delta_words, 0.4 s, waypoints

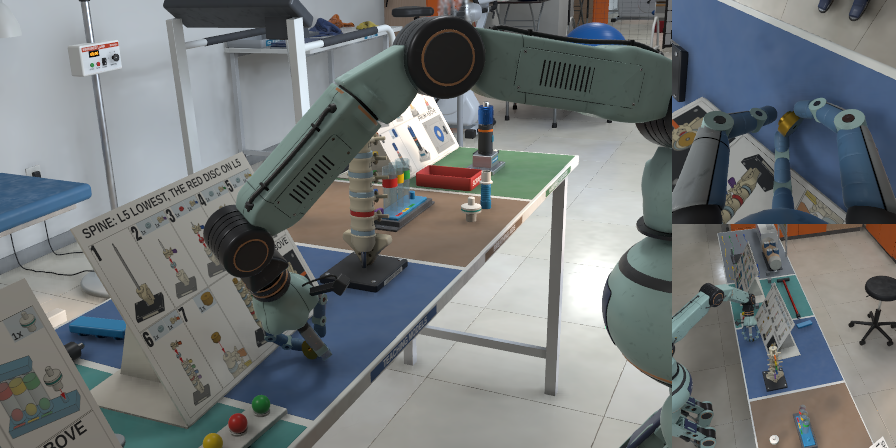R -60 559 1090, 33 83 46, -48 56 -67, 26, tips 0 -17 144, 21 9 146, -22 9 146. Base. Camera 590, -2 32 95, 100 5 0

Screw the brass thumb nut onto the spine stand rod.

R right 7 away 5 tipnear 14 tipleft 10 close 15t500499500i492498497m508499497 B500500500
